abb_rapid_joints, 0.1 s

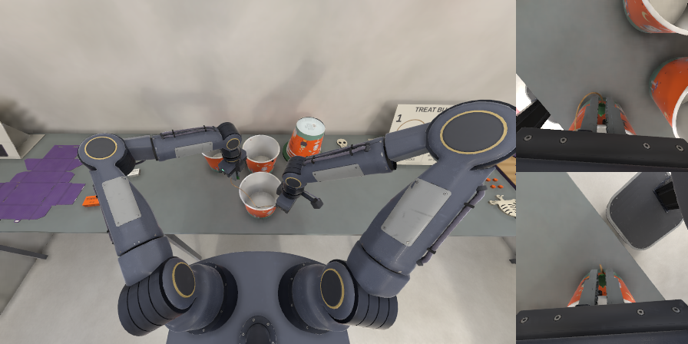R joints 7 34 34 127 -53 48 12, 335 -107 146, -1 0 -100, -82 58 1, 10. L joints 23 62 61 97 -72 79 -62, 475 92 146, 0 0 -100, 82 -57 0, 10. Torso joints 573. Base. Head 0 54. Camera 47 0 777, 58 0 -81, 0 -100 0
T_ROB_R: MoveAbsJ [7.4,33.5,33.6,126.7,-52.7,47.7,12.5], vmax, fine, tool0;
T_ROB_R: g_MoveTo 10.1;
T_ROB_L: MoveAbsJ [23.1,62.3,61.1,97.4,-72.5,78.8,-61.7], vmax, fine, tool0;
T_ROB_L: g_MoveTo 10.2;
Set_torso [572.9];
Set_base [0.0,0.0,0.0];
Set_head [-0.1,54.4];

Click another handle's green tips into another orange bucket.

T_ROB_R: MoveAbsJ [7.0,35.3,32.4,124.9,-54.2,47.5,12.1], vmax, fine, tool0;
T_ROB_R: g_MoveTo 0.0;
T_ROB_L: MoveAbsJ [21.5,63.2,60.2,96.8,-73.2,78.1,-60.1], vmax, fine, tool0;
T_ROB_L: g_MoveTo 0.0;
Set_base [-0.1,-0.2,0.0];
Set_head [0.0,54.4];
